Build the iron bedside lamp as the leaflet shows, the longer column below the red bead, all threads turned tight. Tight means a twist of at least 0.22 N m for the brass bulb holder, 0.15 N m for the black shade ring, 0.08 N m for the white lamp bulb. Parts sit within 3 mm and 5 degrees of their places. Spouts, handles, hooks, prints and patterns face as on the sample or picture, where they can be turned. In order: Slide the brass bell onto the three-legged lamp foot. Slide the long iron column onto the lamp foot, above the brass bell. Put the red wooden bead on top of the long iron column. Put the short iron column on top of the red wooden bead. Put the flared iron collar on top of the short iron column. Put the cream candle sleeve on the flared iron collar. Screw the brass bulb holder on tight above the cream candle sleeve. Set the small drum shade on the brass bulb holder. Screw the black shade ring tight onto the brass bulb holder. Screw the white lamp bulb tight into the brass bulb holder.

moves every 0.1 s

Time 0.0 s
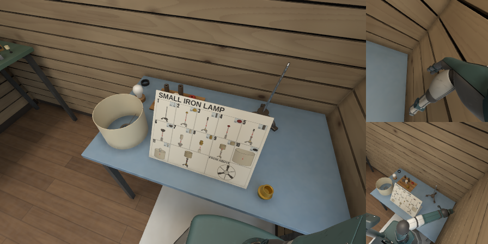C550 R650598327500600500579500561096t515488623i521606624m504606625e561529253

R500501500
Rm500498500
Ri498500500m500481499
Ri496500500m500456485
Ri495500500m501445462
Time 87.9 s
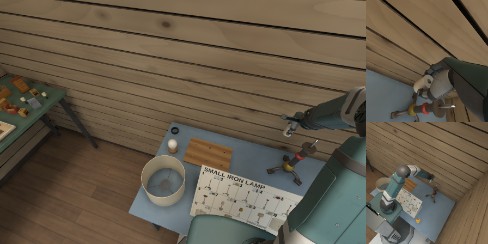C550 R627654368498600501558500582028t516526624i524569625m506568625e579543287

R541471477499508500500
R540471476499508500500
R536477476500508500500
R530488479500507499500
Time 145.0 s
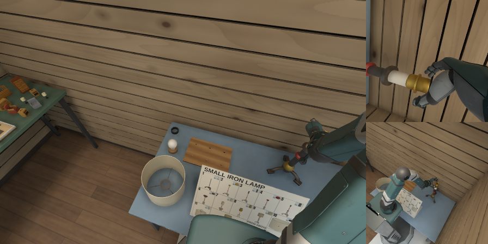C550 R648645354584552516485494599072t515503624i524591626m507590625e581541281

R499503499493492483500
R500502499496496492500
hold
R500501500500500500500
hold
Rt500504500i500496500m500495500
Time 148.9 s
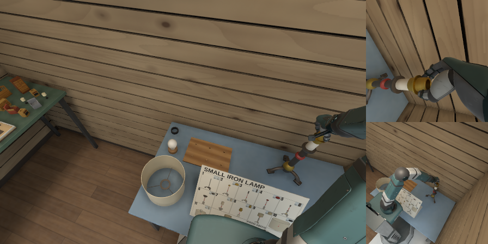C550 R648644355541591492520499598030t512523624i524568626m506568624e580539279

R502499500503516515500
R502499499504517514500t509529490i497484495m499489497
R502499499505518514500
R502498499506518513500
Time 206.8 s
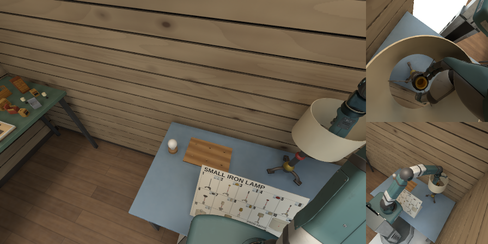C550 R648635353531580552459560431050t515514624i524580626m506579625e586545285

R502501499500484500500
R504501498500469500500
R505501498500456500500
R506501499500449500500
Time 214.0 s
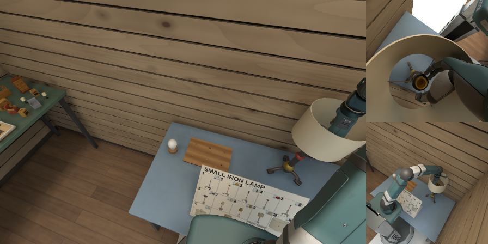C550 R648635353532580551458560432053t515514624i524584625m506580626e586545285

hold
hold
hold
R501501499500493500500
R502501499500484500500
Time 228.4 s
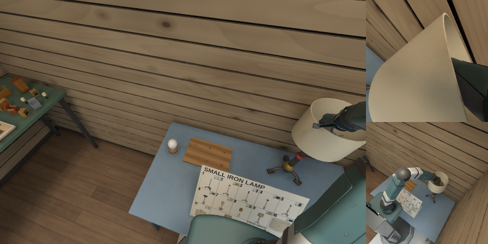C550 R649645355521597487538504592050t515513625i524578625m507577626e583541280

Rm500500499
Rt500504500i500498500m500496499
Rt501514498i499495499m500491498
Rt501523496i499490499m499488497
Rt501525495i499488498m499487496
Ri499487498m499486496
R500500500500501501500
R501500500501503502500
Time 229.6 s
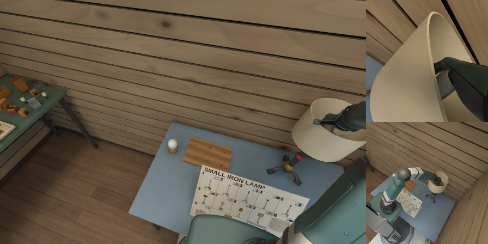C550 R648645355510599489551504586046t511515624i525575625m506576625e583541280

R504500497506517509500
R504500496507518509500t511525495
R504500495507519509500
R505500495508519509500t515525495m499484496
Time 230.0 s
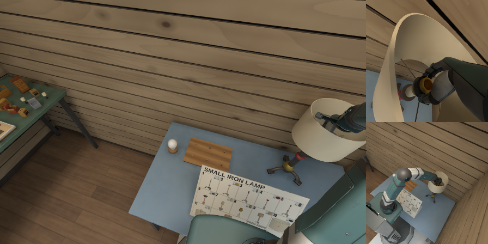C550 R648645355496600498570504572045t507516624i525574625m506577625e584541280

R504501495508518508500t516525495
R504501494509517507500t518525495
R503501495508515505500
R502501496507513504500t520524495i497489498
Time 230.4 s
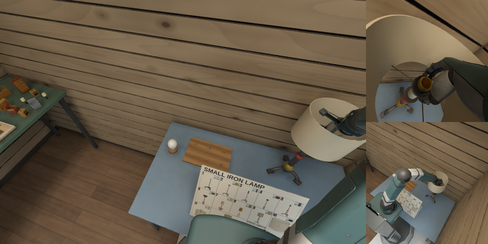C550 R649644355487598512584504554044t506517623i525575625m507576625e583541279

R502501496505509503500
R502502496503506502500
R503502496
R503502496501503501500t521524495i496488497
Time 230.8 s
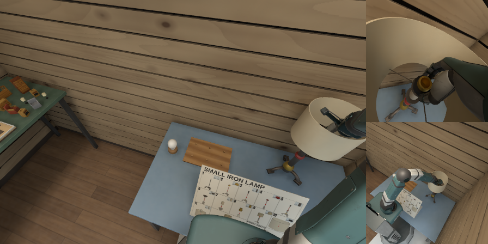C550 R648644355486597518588504548044t508517624i525576626m507576625e583540278

hold
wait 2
Rt511516498i498491499m499491498
Rt503504500i500498500m500498500
Rt500498500i500502500m500501500
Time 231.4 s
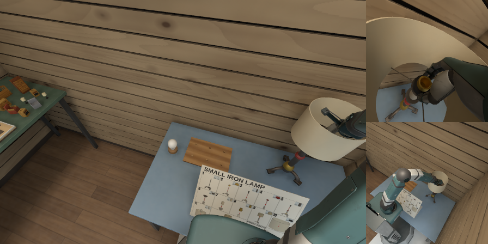C550 R649644355486597519588504547046t510516624i524577625m506576625e583540278

Rt501497500i500504500m500503500
Rt502494500i500506500m500506500
Rt504492500i500508500m500509500
Rt504494500i500505500m500506500
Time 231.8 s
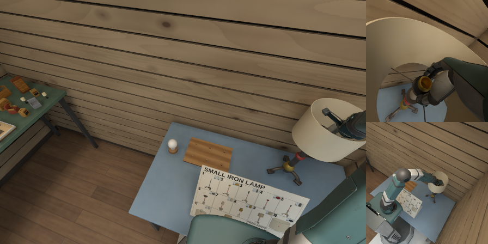C550 R649645354486597519589504546058t511510624i524583626m506583625e584540278

Rt503498500
Rt502501500
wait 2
Rt501506501i500495500m500495500
hold
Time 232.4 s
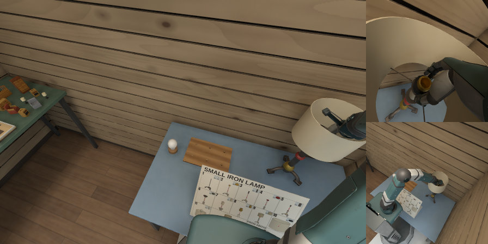C550 R649645354486597519589504546057t515511624i524583626m506583625e584540278

Rt500505500i500495500m500495500
Rt500499500i500495500m500495500
Ri500495500m500495500
Ri500495500m500495500
Ri500499500m500498500
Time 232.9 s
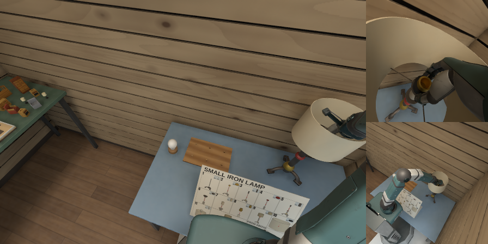C550 R649645354486597519589504546051t515511625i524577626m506577626e584540278

Rt501508499i499497499m500497499
Rt501518498i499492499m500493498
Rt502527495i499487498m500488496
Rm500488496
R500500500499498500500t502527494i498485497m500485496
R500500501498497499500
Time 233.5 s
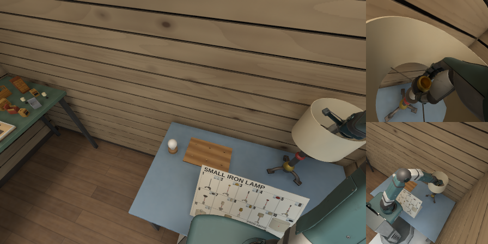C550 R649645354486597518588504547046t516514624i524576625m507575625e584540278

R499500501497495498500
R499500501496493498500
R499500502494491497500
R498500502494490497500
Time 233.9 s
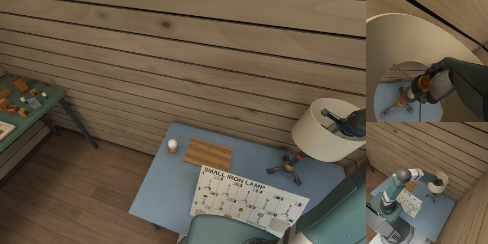C550 R650645354488599510583504556046t518514624i523576625m506574625e584541279

R498500502495491497500t498527494i499485497m500488496
R497500502496492497500
R497500502497494498500t494527494
R497500502498496499500
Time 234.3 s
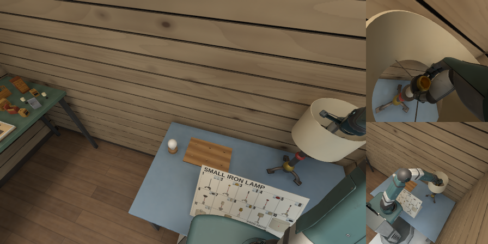C550 R650645354491600504578504563045t520514624i523576625m506574625e584541279

hold
Rt492527494
hold
Rt491527494i500485497m500489497
R497501503499498500500
R497501503499497499500
R496501503498495498500t491527493
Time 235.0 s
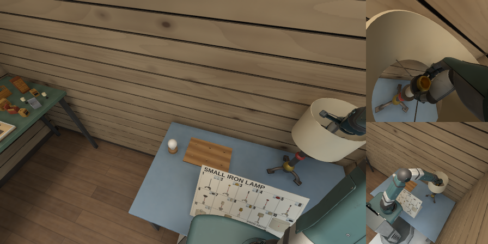C550 R650645354492600503577504564045t519515624i524576625m506573625e584541279

R496501503497493498500
R496501503496491497500
R495501504495489496500t491526494
R495501504495488495500
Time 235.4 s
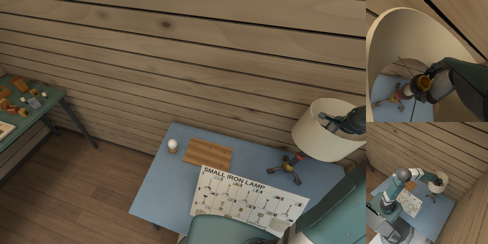C550 R650644354496600498570504571044t518516624i524577625m505573625e584541279

R495501504495487494500
R494501505495487494500t489526493
R494501505496489496500
R495501503496491496500
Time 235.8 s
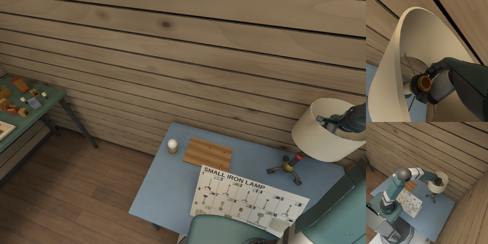C550 R650644354505600492559504581044t512516624i524576625m506574626e584541280

R496501502497493497500t497524495m501488496
R497500501498495498500
Rt504524496
Rt506525495i498487498m499487495
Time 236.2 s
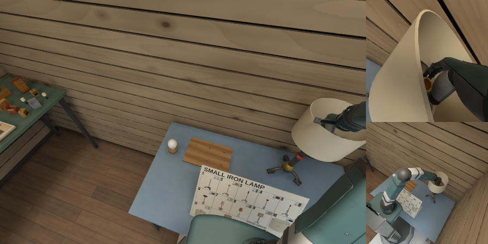C550 R649645355509599490553503585044t506516624i525574625m507575626e583541280

R499500499t508525495
hold
Rt505517498i499491499m500491498
Rt501504500i500498500m500498500
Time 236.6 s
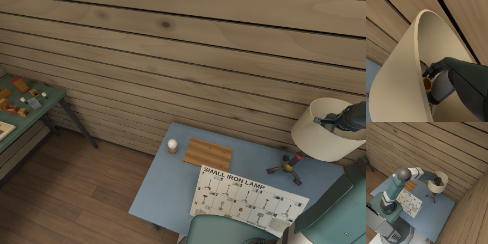C550 R648645355509599490553504585044t507516624i525575625m506575626e583541280

Rt499498500i500501500m500501500
Rt500497500i500503500m500503500
Rt501494500i500506500m500507500
Rt505491500i499512500m500512499
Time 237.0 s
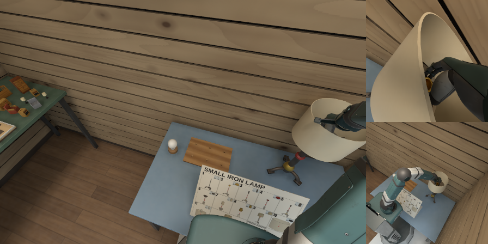C550 R649644355509599490553504585055t506511624i525580625m506581626e583541280

Rt507494500i499508500m500509499
Rt506498500m500504499
Rt504500500
Rm500499500
Rt502501500
hold
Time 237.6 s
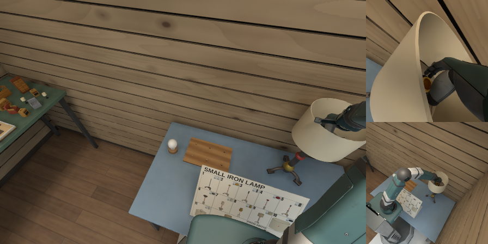C550 R649644355509599490553504585065t515507624i524587625m506587625e583541280

hold
R500501500499499501500t500495500i500505500m500505500
R499501501498499501500
R499501501497498501500
R498501502496497502500
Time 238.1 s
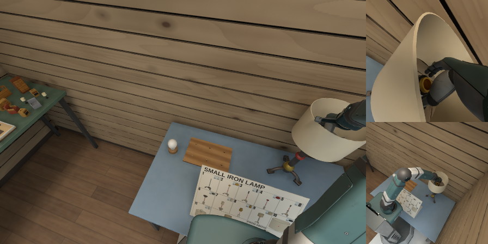C550 R649644355508599487551507586073t514503624i524591625m506591625e584542281

R497500503494496502500
R497500503492494503500
R497499504491493504500
R496500504490492505500
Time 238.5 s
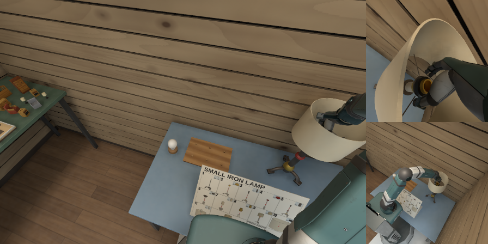C550 R647644356505597477543519588074t514502624i524591625m506591625e585544283

R495500505488491506500
R495500505488490506500
R495500504490489504500
R495500502492488502500
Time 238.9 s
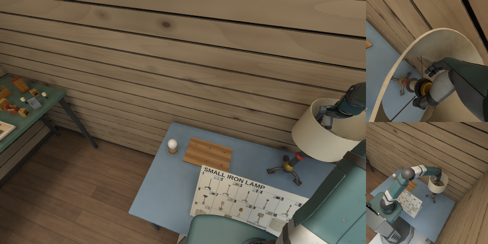C550 R645643357502592461528536589074t514502624i524591625m506592625e588548288

R496500500495489501500
R498500500497490499500
R499501499499492499500
R498501499499494499500
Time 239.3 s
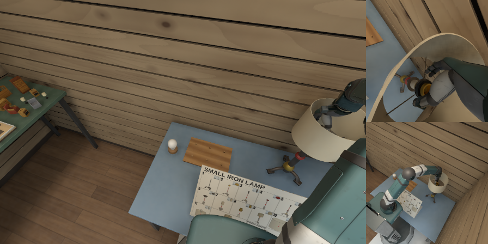C550 R644643357509590457515541590075t514502624i524593625m506592625e588549290

R498501499499496499500
R498501499500497499500
Ri501498501
R498501500499499500500i501497501
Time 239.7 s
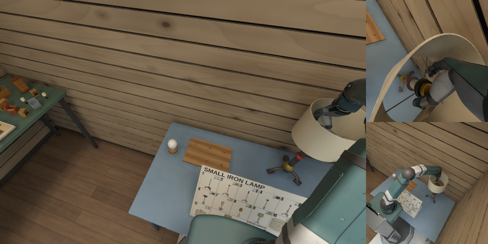C550 R644643357512590458511541590075t514502624i523594625m506592625e587548289

hold
hold
R499501499501503500500t501504500i501499500m500496500
R500500499502506500500t501508501i501497500m500497500
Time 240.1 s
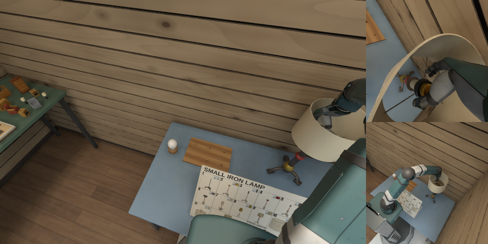C550 R644643357511590458512541590074t515503624i523593625m506591625e587548289

R501500499504512500500t501516501i501494501m500494500
R503500499507518501500t501520499i500490501m500492499
R505500498510524501500t500514499i500491500m500492499
R506500497513528501500t499489500i500500499m500503500
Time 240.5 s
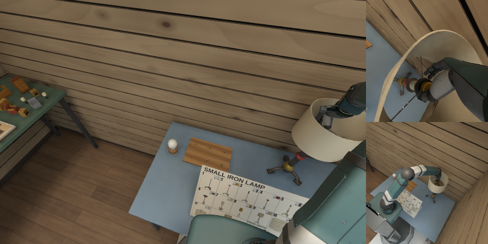C550 R645643357500594465535532588046t516522624i523584626m506582624e587547287

R506502496516530501500
R506503494517531501500m500505501
R506504493518530502500
R506504494518528503500
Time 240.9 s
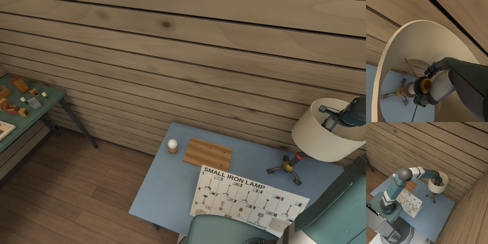C550 R647643356488599493571514569066t515507625i524587625m506587625e585542281

R505504494516523503500
R504503495513518502500
R503503496509512502500
R502503498506508501500
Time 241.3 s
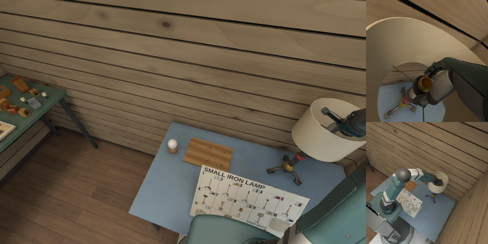C550 R649644355485598516587505549066t515506625i524587625m506587625e584541278

R501502499
hold
hold
hold
Rt500505500i500495500m500495500
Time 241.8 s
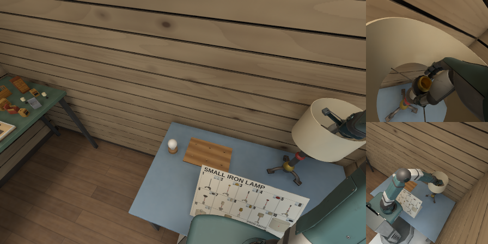C550 R649644354486597519589504546066t515506625i524587625m506587625e584540278

hold
Ri500495500m500495500
Rt500504500i500495500m500495500
Rt500504500i500495500m500495500
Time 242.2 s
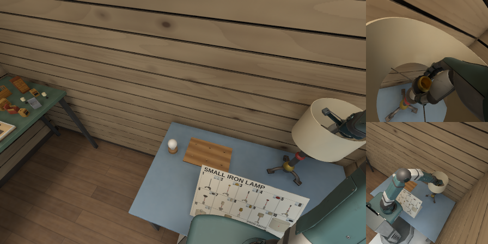C550 R649644354486597519589504546053t515512625i524580625m506580625e584540278

Rt500504500i500495500m500495500
Rt500499500i500495500m500495500
Rt501500500i501500500m500499500
Rt501508499i500498500m500497499
Rt501516498i499495499m500494498
Rt501519497i499491499m500491498
R500501500499499500500m500491498
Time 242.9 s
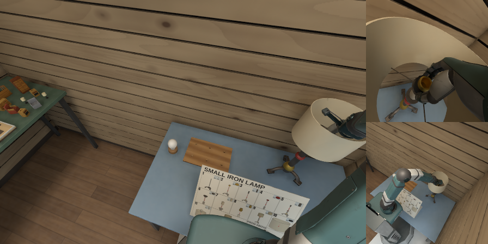C550 R649645354486597519589504546047t515515624i524577625m506577625e584540278

R500501500498497499500t501519497i499490499m500489498
R500501501496493498500
R500500502494490497500
R499501502493487495500
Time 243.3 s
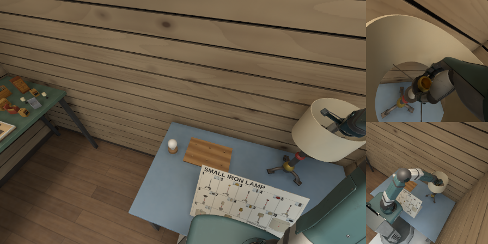C550 R649644354488599510583504556047t516514624i524576625m506576626e584541279

R499501502492485494500
R498501502491483493500
R498501502491483493500
R498501502492483492500
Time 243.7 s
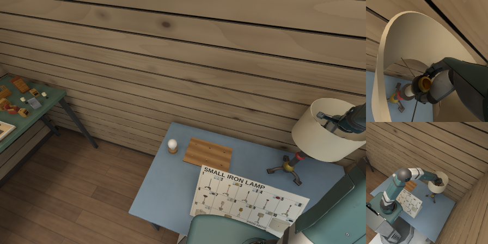C550 R649644355498600496567504574047t516515624i524576625m506576626e584541280

R498501501493483491500
R498501501493483491500
R498501500493483491500
R498501500495486492500
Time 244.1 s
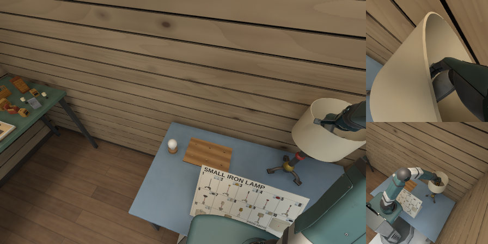C550 R649644355513598488547504588047t516515624i524576625m506576626e583541280

R499502500497489493500t499520497
R499501499498492495500
R500501499498495497500
hold
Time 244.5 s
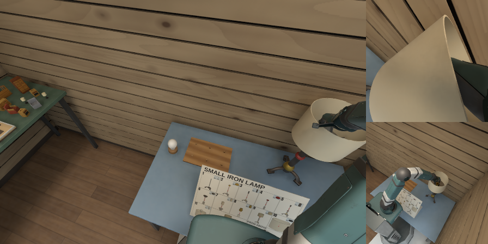C550 R648644355521597487538504592047t515515624i524576625m506576626e582541280

R501501499
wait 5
R502501498
hold
hold
Rt501515498i499493499m500492497
Rt500505500i500498500m500497500
Rt500499500i500501500m500501500
Rt500497500i500503500m500503500
Rt500495500i500505500m500505500
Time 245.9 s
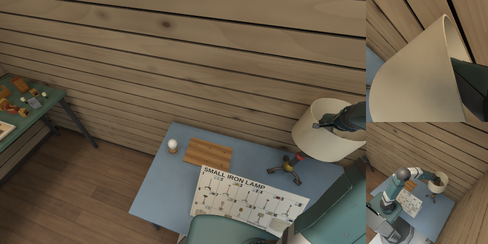C550 R649644355521597487538504592052t515512625i524579625m507579626e583541280

Rt500491500i499510500m500510499
Rt500495500i499508500m500507499
Ri500504500
Rt500501500
Ri500499500
Rm500499500
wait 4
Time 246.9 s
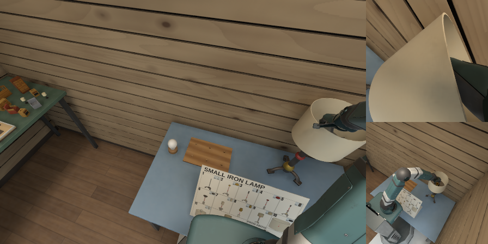C550 R649644355521597487538504592064t515507625i524586626m507586626e583541280

R499501501
hold
hold
hold
R500501501499500501500t500495500i500505500m500506500
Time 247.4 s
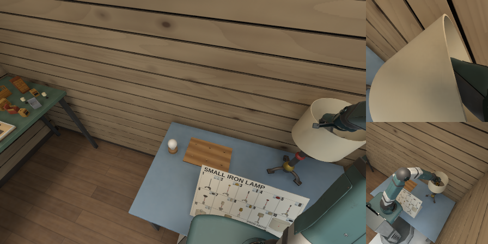C550 R649644355521597487538504592064t515507625i524587626m507586626e582541280

R499501501498499502500
R498501501496499503500
R498500502495499504500
R498500503493499505500i500501500
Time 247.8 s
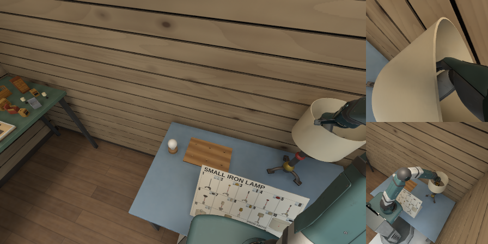C550 R648644355516597481536512592074t515503625i524591626m507592626e583542281

R497500504492498507500t500499500
R497499505489497508500
R496499505488497509500
R495499505488495509500
